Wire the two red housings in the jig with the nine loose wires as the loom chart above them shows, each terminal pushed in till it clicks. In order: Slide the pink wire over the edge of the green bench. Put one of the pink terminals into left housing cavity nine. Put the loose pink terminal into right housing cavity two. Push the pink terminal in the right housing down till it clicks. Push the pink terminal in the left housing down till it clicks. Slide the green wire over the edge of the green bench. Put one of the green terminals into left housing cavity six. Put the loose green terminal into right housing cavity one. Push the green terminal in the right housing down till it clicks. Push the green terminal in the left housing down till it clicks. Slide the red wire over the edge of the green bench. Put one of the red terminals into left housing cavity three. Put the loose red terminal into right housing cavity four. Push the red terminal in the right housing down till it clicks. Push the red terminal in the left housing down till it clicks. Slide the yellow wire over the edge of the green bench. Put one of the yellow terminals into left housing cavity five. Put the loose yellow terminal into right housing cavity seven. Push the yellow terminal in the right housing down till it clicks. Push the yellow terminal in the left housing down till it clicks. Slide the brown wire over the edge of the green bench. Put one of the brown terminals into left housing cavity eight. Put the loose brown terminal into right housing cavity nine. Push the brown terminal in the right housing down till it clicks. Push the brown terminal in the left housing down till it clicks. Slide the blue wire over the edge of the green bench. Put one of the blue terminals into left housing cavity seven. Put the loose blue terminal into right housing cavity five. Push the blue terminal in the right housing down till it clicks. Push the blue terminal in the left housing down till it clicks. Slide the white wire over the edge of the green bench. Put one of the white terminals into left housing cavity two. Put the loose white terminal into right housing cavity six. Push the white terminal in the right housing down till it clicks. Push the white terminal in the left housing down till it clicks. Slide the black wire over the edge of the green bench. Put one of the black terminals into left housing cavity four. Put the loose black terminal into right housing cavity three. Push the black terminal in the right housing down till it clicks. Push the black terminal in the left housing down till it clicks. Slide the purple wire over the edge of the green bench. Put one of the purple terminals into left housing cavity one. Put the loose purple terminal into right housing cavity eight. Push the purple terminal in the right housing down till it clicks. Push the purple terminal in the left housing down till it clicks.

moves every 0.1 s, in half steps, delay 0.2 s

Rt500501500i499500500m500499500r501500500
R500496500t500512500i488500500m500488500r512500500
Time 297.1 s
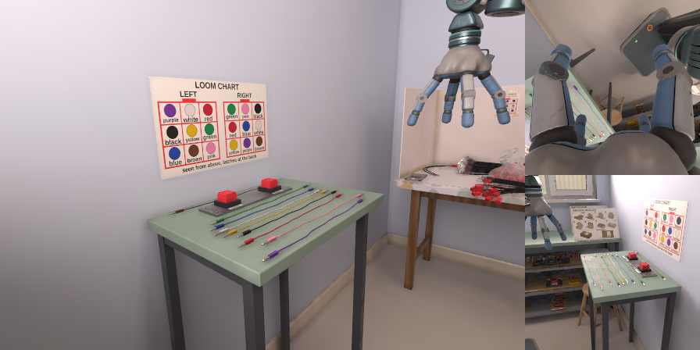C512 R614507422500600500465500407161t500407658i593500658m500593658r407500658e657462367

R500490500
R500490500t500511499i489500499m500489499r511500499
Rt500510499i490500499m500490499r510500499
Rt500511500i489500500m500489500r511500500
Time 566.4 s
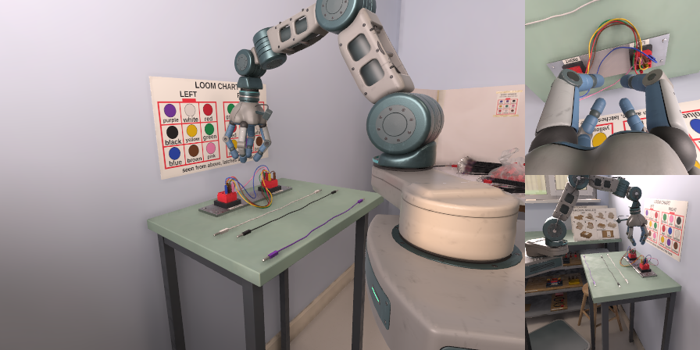C512 R482530461494599512404491528044t500468658i531500657m500531657r469500657e538448406

R458510443508552482500
R472536464506536487500
R491546486504520492500
R500540500
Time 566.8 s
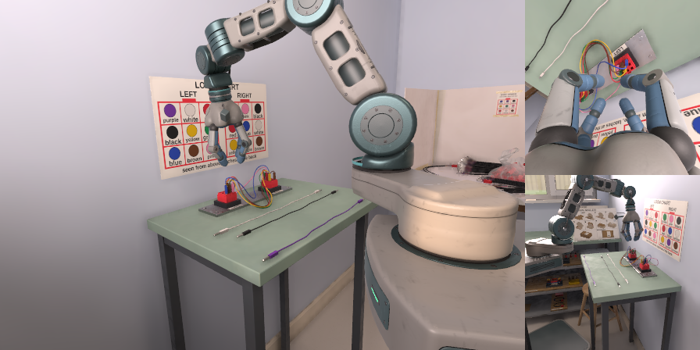C512 R474531448513598517422499563044t500468657i531500657m500531657r469500657e521451400

R504530505
R510526509
R510522511
R507516506
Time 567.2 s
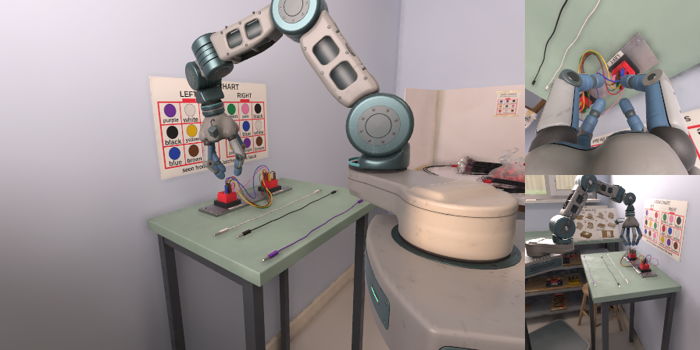C512 R474539448516597518426500567044t500468657i531500657m500531657r469500657e519453402

R503512503
R503512501
R500516500
R499520496i501500501
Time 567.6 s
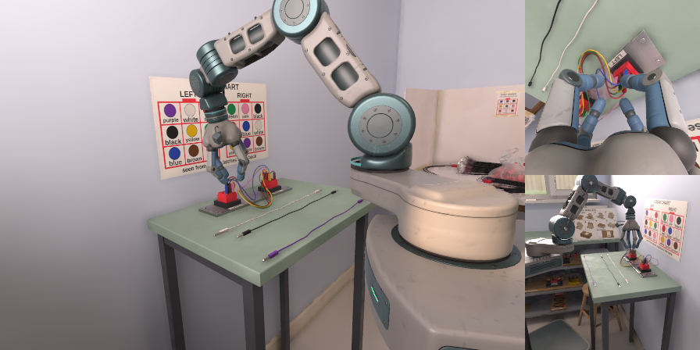C512 R475543450516597518426500567044t500468657i531500657m500531657r469500657e520453403

R498528494
R502534495i506500503
R507534495i510500505
R510532498i515500508
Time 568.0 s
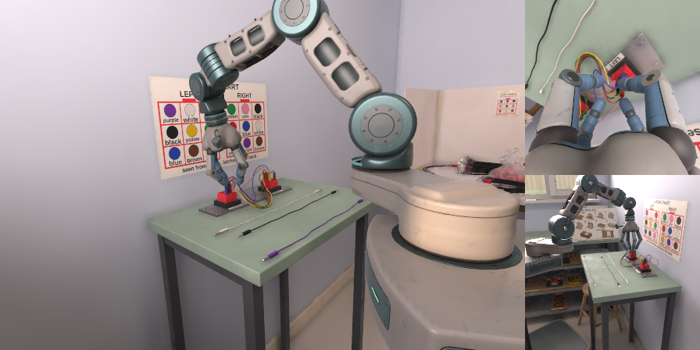C512 R474545448515597518425499567044t500468657i522500653m500531657r469500657e519453403

R511528502i520500510e496514506
R507526508i525500512
R505526509i528500513
R503526509i532500513
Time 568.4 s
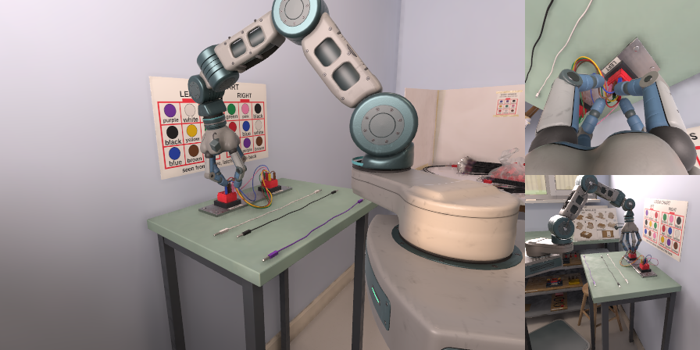C512 R473546447514597518425499567044t500468657i517500650m500531657r469500657e519454403

Ri535500513
Ri538500513
Ri539500513
R503520508i541500512
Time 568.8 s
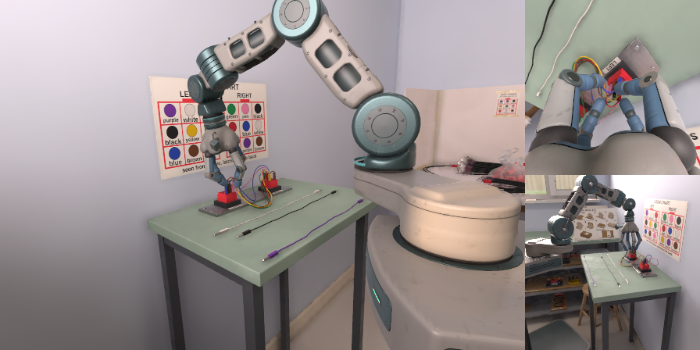C512 R473545447514598517425499567044t500468657i518500651m500531657r469500657e519455403

R503504508i542500512
R501484504i542500510
R497462499503500497500i540500508
R498446490504506494500t500503499i495500499m500495498r506500498
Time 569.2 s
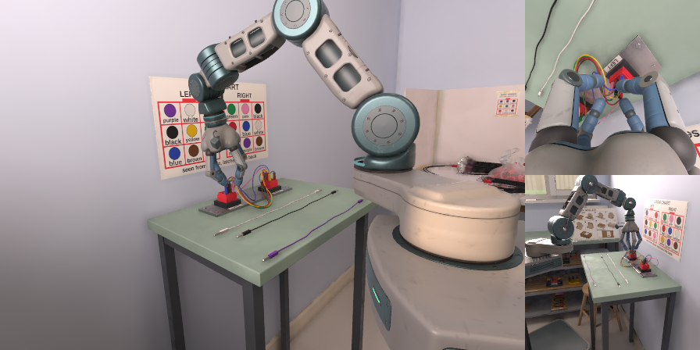C512 R474543449515597517426500567044t500468657i527500657m500531657r469500657e520454403

R507438478504514494500t500516494i452500484m500476490r524500490
R516458462505526490500t500504500i496500497m500497500r503500500
R526484448507540485500i528500497
R530506438510546481500i528500502
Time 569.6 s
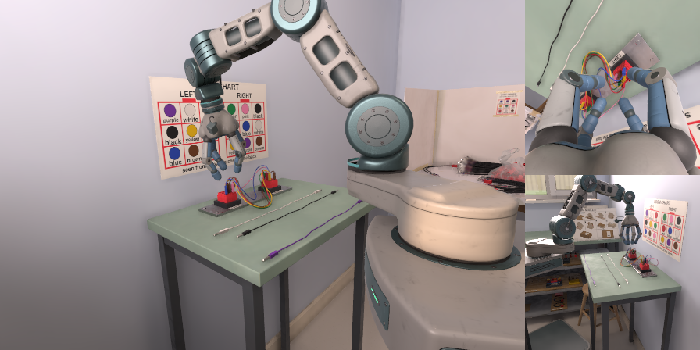C512 R475532445519597518431501572024t500477654i526500657m500520653r481500653e518451398

R533516434510548481500t500497501i500500499
R533524434508548482500
R533536434506546483500i487500499
R529550440505538485500i487500499e498524501
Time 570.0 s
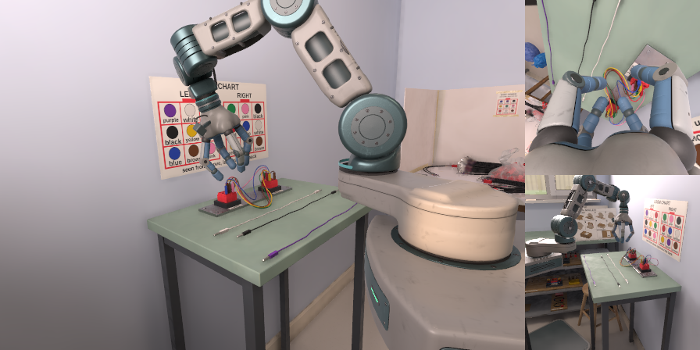C512 R483534430538592513463502593036t500473657i545500658m500527657r473500657e512452393

R526560450505528490500i487500499
R523556459504520492500t500503499i490500499m500496499r504500499
R515544471500512496500t500517493i477500490m500475488r525500488
R506526483499508498500t500500501i497500500m500501500r499500500
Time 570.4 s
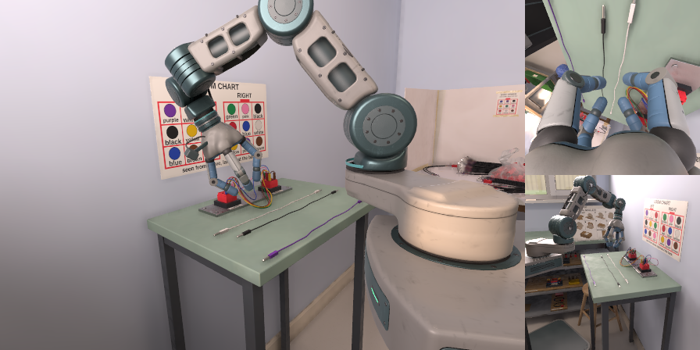C512 R488544420548587508483500599036t500472657i532500657m500527657r473500657e513457393

R504510494t500495502i501500502
Rm500513506
Rr493500503
hold
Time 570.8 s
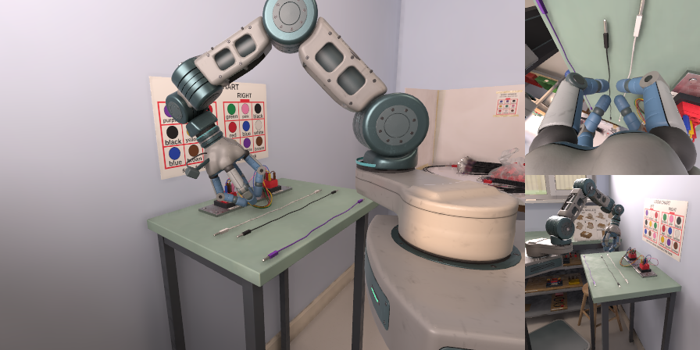C512 R490549417550586506488500599030t500475657i525500656m500524656r477500656e514459393

R498510501
R498528501
R500538500
R500540500
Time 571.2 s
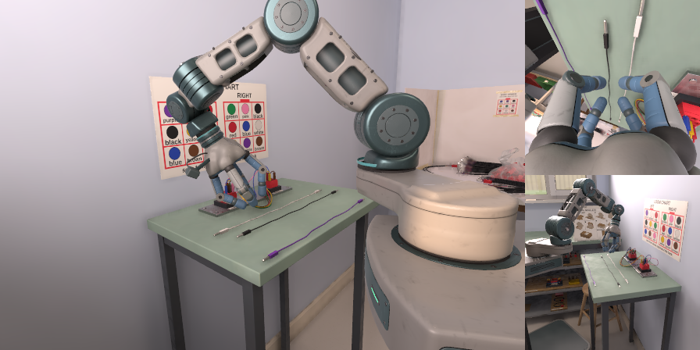C512 R489551417550587506488500599036t500472657i527500657m500527658r472500658e513460394

R500532500
R500524500
R493514494
R483506483
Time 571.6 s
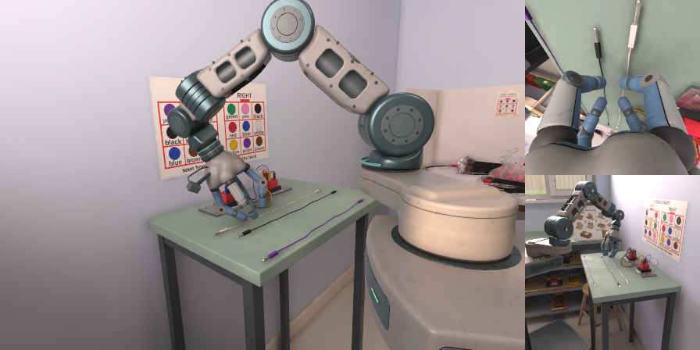C512 R490558417550586506488500599036t500472657i527500657m500527658r472500658e512463395

R472502470
R463502458i504500502
R459502453
R459500453i505500502
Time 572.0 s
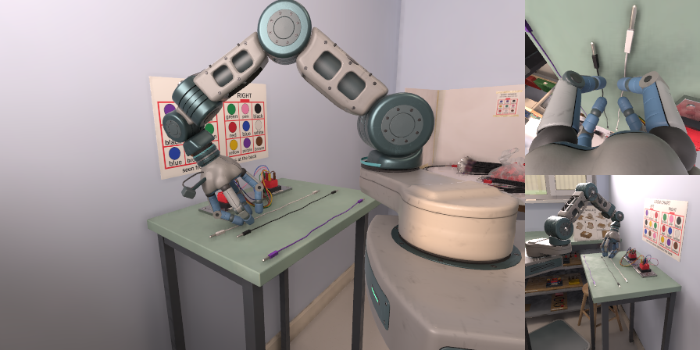C512 R485559412550587506488500599036t500472657i524500656m500527658r472500658e509464393

R458500456i507500502e480518480
R458502456i507500502
R460502455i507500502
R459502453i508500503
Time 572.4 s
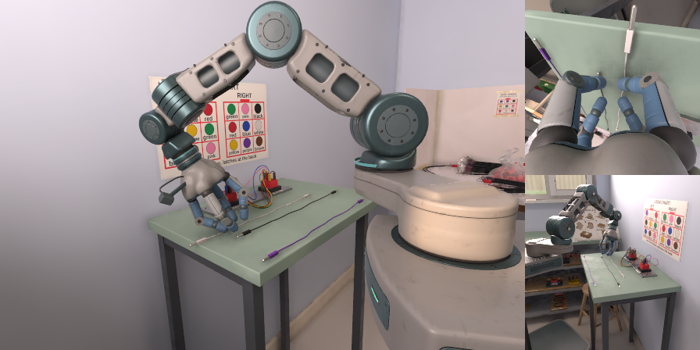C512 R476559402550587506488500599036t500472657i525500657m500527658r472500658e503468388

R464502460
R473502472i509500503
R479496478
R483488483i510500503
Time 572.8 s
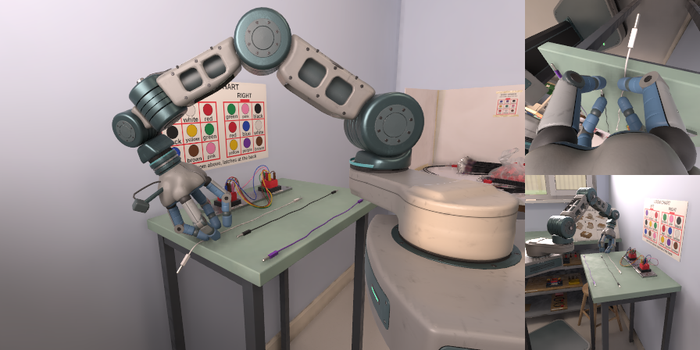C512 R468559393550587506488500599036t500472657i525500657m500527658r472500658e498470384

R475488477508498504500t500504499i497500499m500494498r506500498
R462494467521498509500t500516493i474500488m500476488r524500488
R452506456533496513500t500506497i487500495m500491496r510500496
R450516452540496517500t500516492i474500485m500476486r525500486
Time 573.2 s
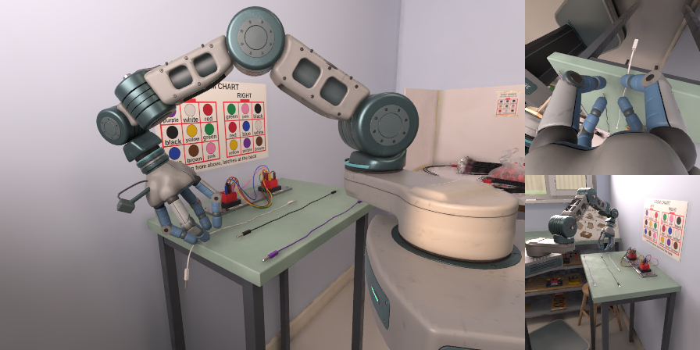C512 R463558389548587510488496599031t500475657i528500658m500524657r475500657e494469377

R455520459540496515500t500499502i500500501m500501502r499500502
R465514470532496512500t500509496i487500493m500487493r513500493
R480508482520498508500t500490506i513500507m500513507r487500507
R493504494r487500506
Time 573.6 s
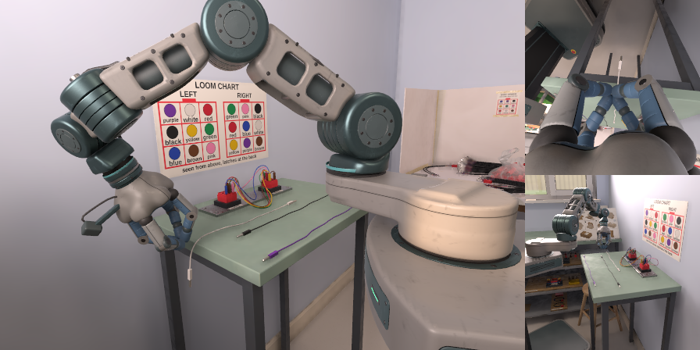C512 R453561380538586533487469594007t500486653i511500651m500512651r489500651e485471360

hold
hold
Rt500499500
R500506500501500502500
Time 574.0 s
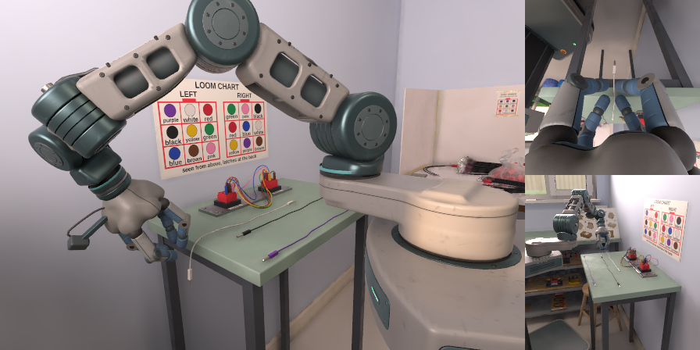C512 R451561379536585539488463592026t500477658i522500657m500522657r478500657e485472358

R501520504
R502536506499500503500
R503548509495500504500
R506552511
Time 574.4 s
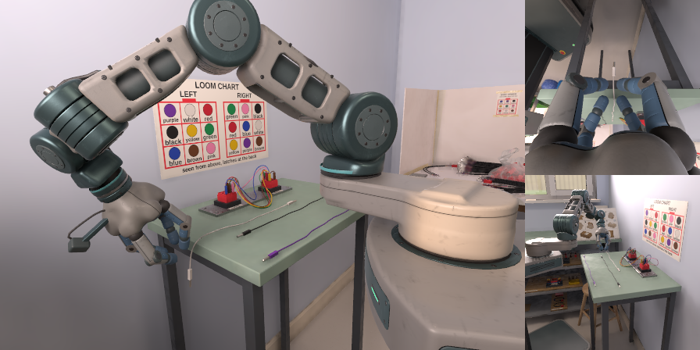C512 R451564379535585539488463592028t500477657i523500657m500523657r477500657e485474359

R509548514495500504500
R510536515
R516522520
R515512518498500501500t500505500i496500500m500495500r504500500e515506518
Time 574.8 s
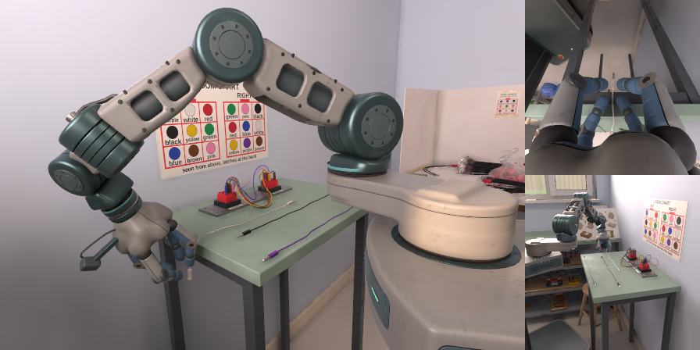C512 R453575382533587537489465593028t500477657i523500657m500523657r477500657e487478364

R511506513
R507502508t500505500m500495500r504500500
R503500503t500505500i496500500m500495500r504500500
Rt500505500i496500500m500495500r504500500
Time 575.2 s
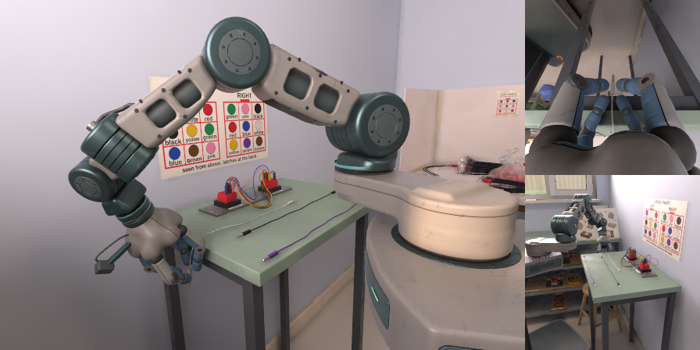C512 R456577385533587536489466593019t500481657i520500657m500519658r480500657e489478366

Rt500505500i496500500m500495500r504500500
Rt500505500i496500500m500495500r504500500
Rt500505500i496500500m500495500r504500500
Rt500505500i496500500m500495500r504500500
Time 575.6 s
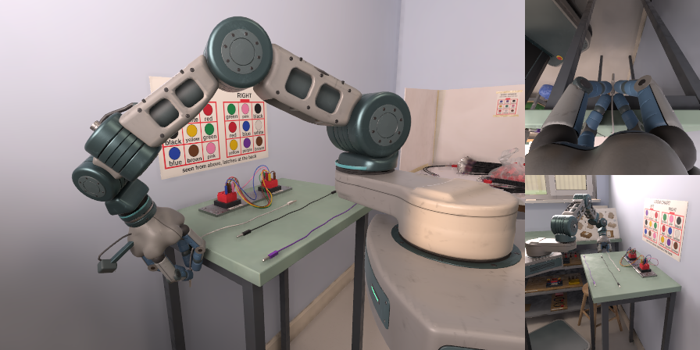C512 R456577385533587536489466593008t500487658i516500657m500514658r484500657e489478366

Rt500506499i496500500m500494499r505500500
Rt500500499i495500500m500498499r505500500
Ri494500500r506500499
Ri494500499r507500499
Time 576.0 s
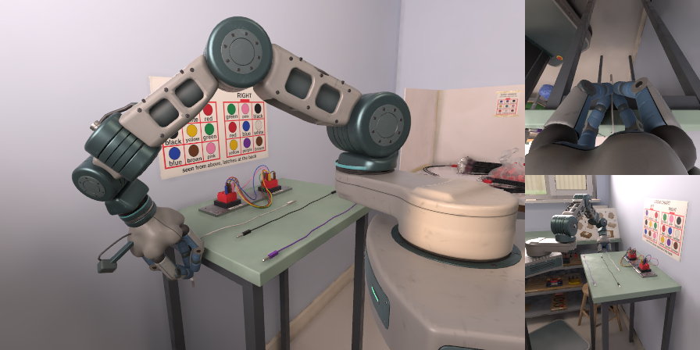C512 R456577385533587536489466593002t500490658i513500658m500512659r487500658e489478366

Ri493500499r508500499
Ri492500499r508500499
Ri491500498r510500498
Rt500505498i490500495m500491496r511500494
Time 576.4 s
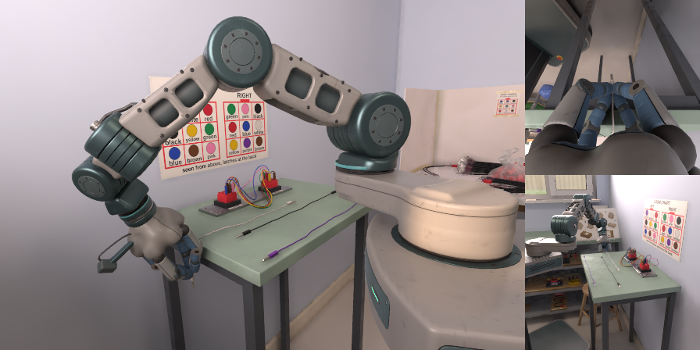C512 R456577385533587536489466593006t500488658i511500659m500513659r489500660e489478366

Rt500507496i488500492m500488494r513500492
Rt500507497i488500493r513500492
Rt500507497m500489495
hold
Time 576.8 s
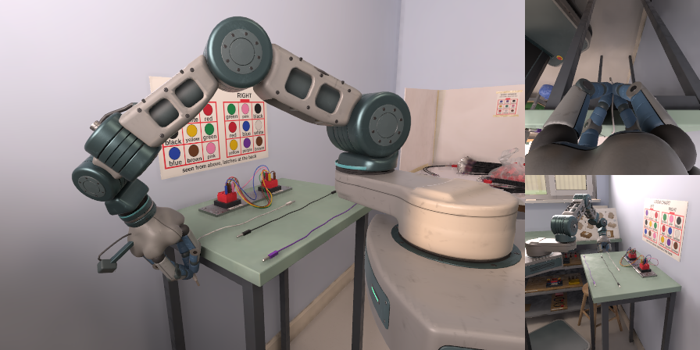C512 R456577385533587536489466593004t500489657i509500659m500512658r490500660e489478366

hold
hold
hold
R499480498500490500500
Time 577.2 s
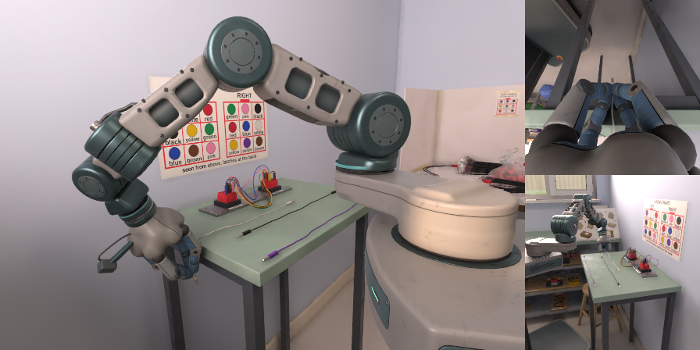C512 R456577385533587536489466593004t500489658i509500659m500512658r490500660e489478366

R496456495501480502500
R497432492503472501500
R497416491502466499500
R497408491502462499500
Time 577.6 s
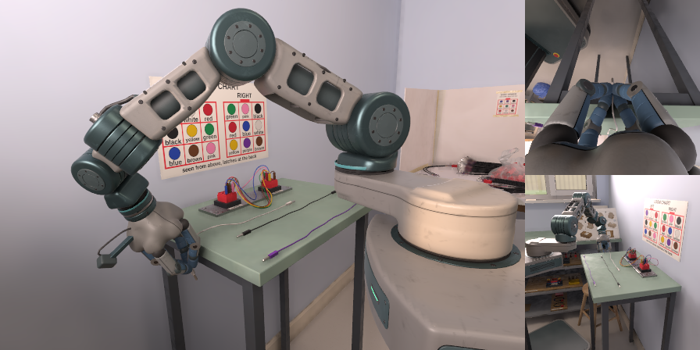C512 R455569384527587540478465591004t500489658i509500659m500512658r490500660e493472364

R497406492504458500500
R497400492504452500500
R498394494504446500500
R500394496506444500500
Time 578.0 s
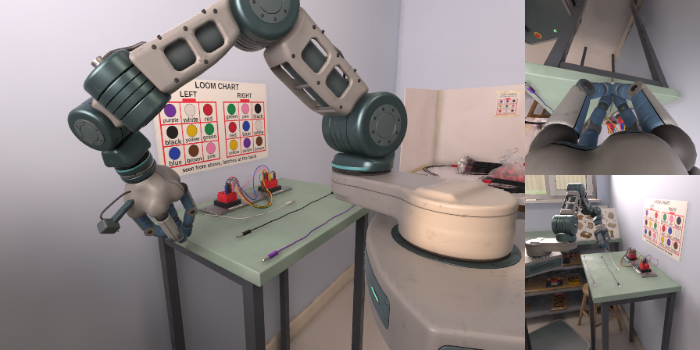C512 R454551383514587547454464581004t500489658i509500659m500512658r490500660e503458362

R500396496506444500500
R500400496504444500500
R501402497504444500500
R501404497506444500500
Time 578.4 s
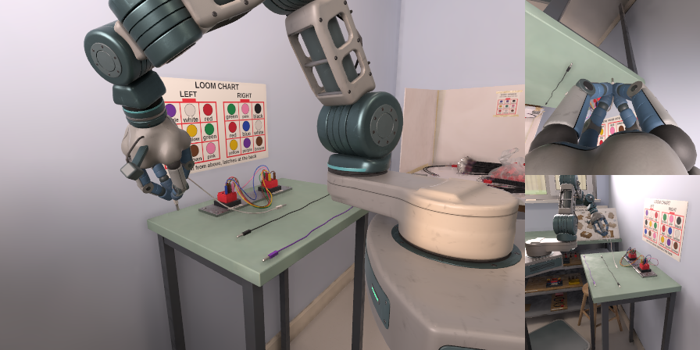C512 R453525382490586551423461550004t500489658i509500659m500512658r490500660e518446366

R499404496506444500500
R499404496504444500500
R500404500504444500500
R500404500504444500500
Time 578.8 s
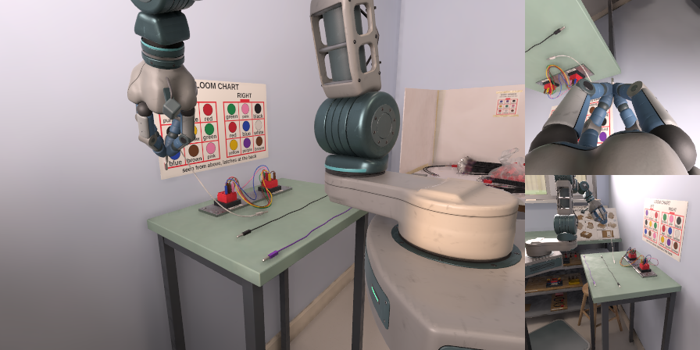C512 R453504381468584544410459513004t500489658i509500659m500512658r490500660e532441374

R499402498504444500500
R499400498504442500500
R499404503504442500500
R511438517504446499500
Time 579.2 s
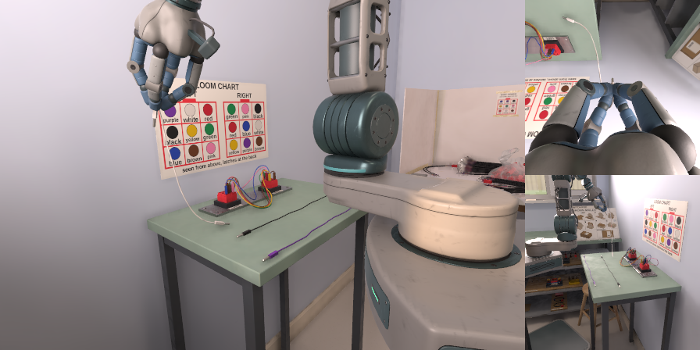C512 R452483380452583529413459473004t500489658i509500659m500512658r490500660e543440381

R523480534504450494500
R536526546504458492500
R543562548501468491500
R547582547499474492500m500488495r513500493
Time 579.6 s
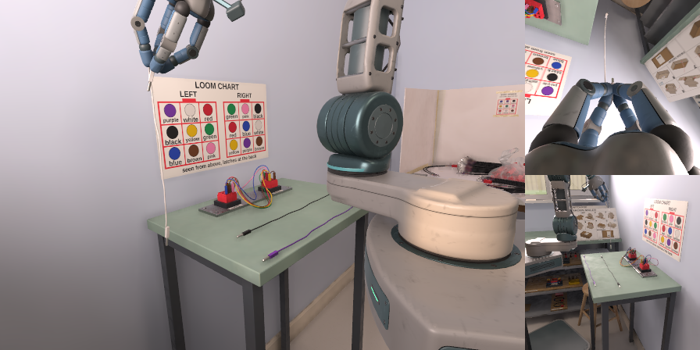C512 R455475385447583514426462445004t500489658i509500659m500512658r490500660e556441386

R550588548498474490500t500508496i487500493m500487494r515500492
R550588550498472490500i485500492m500486493r516500491
R549590552497472491500t500509495i484500491m500485492r517500490
R545586558498474490500t500510495i483500490m500484491r518500489
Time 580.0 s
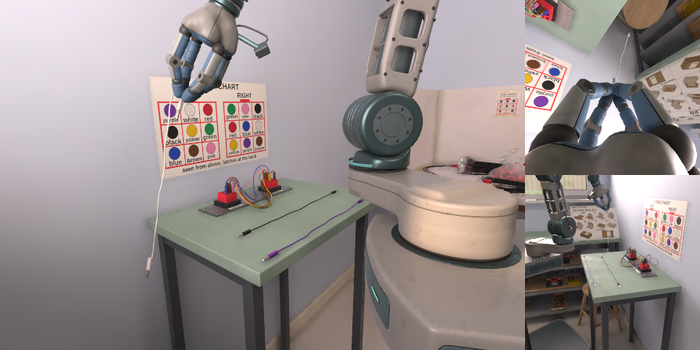C512 R465492395451587505436468430004t500489658i509500659m500512659r490500660e570441386

R539582566498474490500i482500489m500483490r520500488
R528570577498474490500t500506497i488500493m500489494r513500493e469500531
R521558590498474490500i489500494m500490495
R509544599501476491500
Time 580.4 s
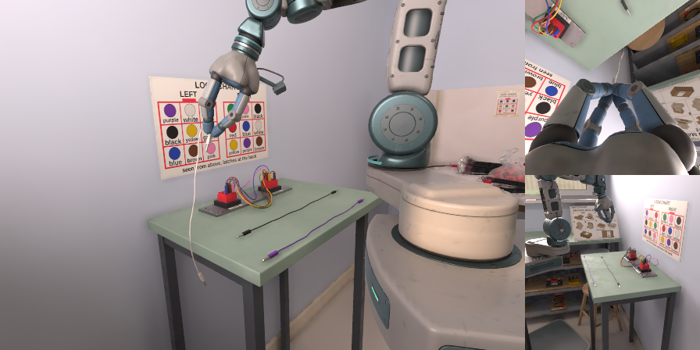C512 R474510408457590495449471419003t500489658i509500659m500511658r491500659e567440389

R496532604502480493500
R486520607502482493500i487500493m500488494
R483514609502484493500t500508496i486500492m500487493r515500491
R479518599500486494500t500506497i489500494m500489495r513500493
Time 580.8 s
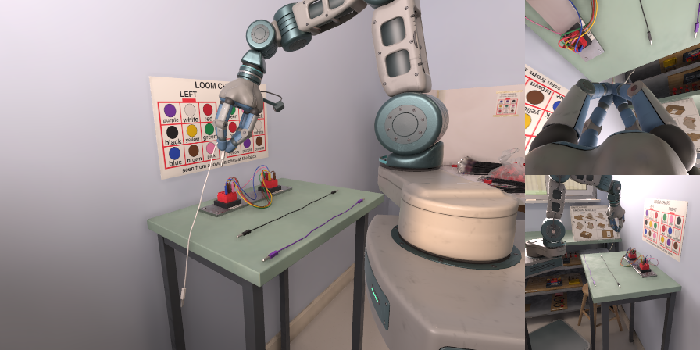C512 R475518430464593488463474411004t500489658i509500659m500512658r490500660e554444403

R477524583500488496500
R480526556
R485524529t500507497i488500493m500488494r514500493
R491514510t500508496i486500492m500487493r515500492
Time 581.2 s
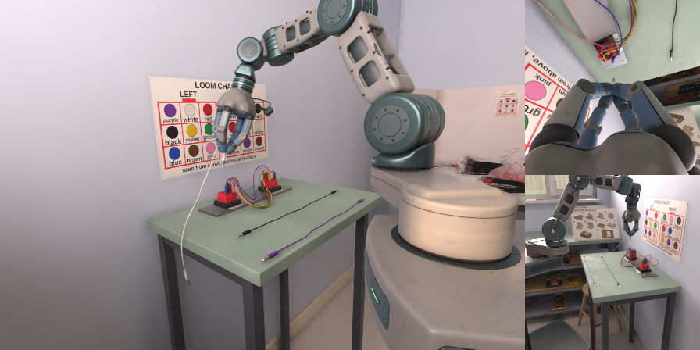C512 R471523450469594485471475408004t500489658i509500659m500512658r490500660e542452417

Ri485500492m500486493r516500491
Rt500509495i484500491m500485492r517500490
R499500498t500510495i483500490m500483491r519500489
Rt500506497i488500494m500489495r513500493
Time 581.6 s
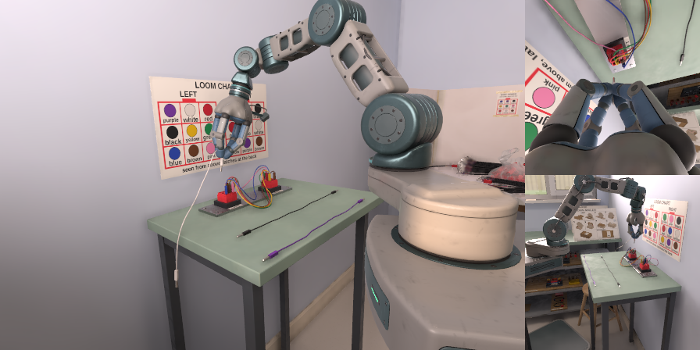C512 R470526452469594485471476408004t500489658i509500659m500512658r490500660e541453418

R500500500i489500494
hold
Rt500507497i487500493m500488494r514500493
Rt500508496i486500492m500487493r515500491
